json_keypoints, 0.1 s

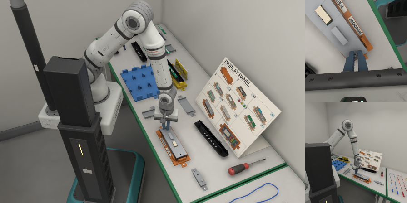R -21 -378 48, 0 0 -100, -1 100 0, 8. Base. Camera -924 -444 1127, 70 10 -70, 15 -99 0
{"arm": {"points": [-20.8, -377.6, 168.0, -20.7, -391.7, 48.0, -20.9, -363.6, 48.0]}, "base": [0.0, 0.0, 0.000]}

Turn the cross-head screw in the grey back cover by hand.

{"arm": {"points": [-20.6, -377.7, 167.9, -25.8, -386.3, 47.8, -15.5, -369.2, 47.9]}, "base": [0.0, 0.0, -0.001]}
